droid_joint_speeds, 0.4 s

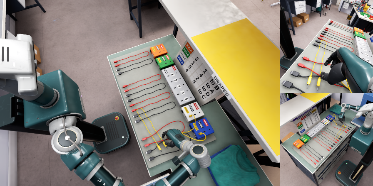R joints 64 65 -70 81 122 -94 -68, 440 -297 937, -37 1 -93, 1 100 1, 11, tips 15 28 124, 15 65 126, 6 44 74, -10 41 66, -21 39 60. Torso joints 706. Base. Camera 334 -294 1723, 9 37 -92, 93 -36 -5

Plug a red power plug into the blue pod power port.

[-0.22, -0.16, -0.14, -0.19, 0.10, -0.20, 0.18, 0.89, 0.000, 0.000, 0.000, 0.000, 0.000, 0.000, 0.000, 0.000, 0.000, 0.000, 0.000, 0.000, 0.000, 0.000, 0.000, 0.000, 0.000, 0.000, 0.000]
